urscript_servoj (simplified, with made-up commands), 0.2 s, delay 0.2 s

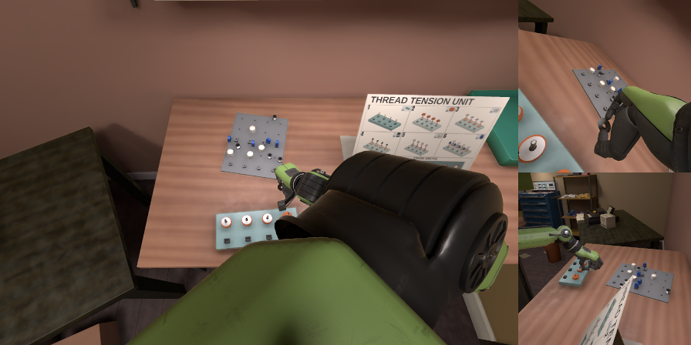R joints -37 33 121 -51 45, 296 -307 76, 1 0 -100, 95 -31 1, 12, tips 17 28 106, 17 65 108, 6 44 65, -10 42 57. Torso joints 849. Base. Head -40 62. Camera 99 -42 785, 36 -30 -88, -64 -77 0
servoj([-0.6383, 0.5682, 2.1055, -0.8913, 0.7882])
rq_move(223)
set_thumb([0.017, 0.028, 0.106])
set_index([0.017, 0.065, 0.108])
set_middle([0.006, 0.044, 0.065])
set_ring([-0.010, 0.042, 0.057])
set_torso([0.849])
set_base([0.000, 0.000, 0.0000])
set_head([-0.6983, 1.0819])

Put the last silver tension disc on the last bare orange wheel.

servoj([-0.8604, 0.6246, 2.2255, -0.7361, 0.6844])
rq_move(255)
set_thumb([0.017, 0.030, 0.105])
set_index([0.018, 0.061, 0.106])
set_ring([-0.010, 0.041, 0.058])
set_head([-0.6968, 1.0819])
